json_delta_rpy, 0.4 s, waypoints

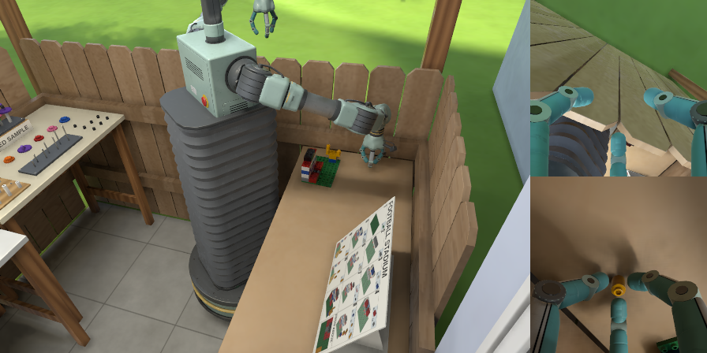R 555 -287 24, 0 1 -100, -94 34 0, 24, tips 0 -21 146, 17 10 146, -18 10 146. L 381 270 477, -1 0 -100, 99 17 -1, 60, tips 0 38 146, 33 -19 147, -33 -19 147. Base. Camera -464 -1149 1014, 38 67 -64, 85 -52 -5

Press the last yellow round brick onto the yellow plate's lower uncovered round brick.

{"right": {"position": {"x": -0.1, "y": 0.3, "z": -0.3}, "grip": 0.10, "thumb": {"thumb_x": 0.0, "thumb_y": 6.3, "thumb_z": 0.6}, "index": {"index_x": -4.7, "index_y": -2.7, "index_z": 1.1}, "middle": {"middle_x": 3.6, "middle_y": -2.3, "middle_z": 1.0}}, "left": {"position": {"x": -0.1, "y": -0.1, "z": 0.0}, "rotation": {"roll": 0.0, "pitch": -0.1, "yaw": 0.0}, "thumb": {"thumb_x": 0.0, "thumb_y": -0.6, "thumb_z": 0.1}, "index": {"index_x": -0.3, "index_y": 0.0, "index_z": -0.7}, "middle": {"middle_x": 0.0, "middle_y": -0.1, "middle_z": -0.1}}}
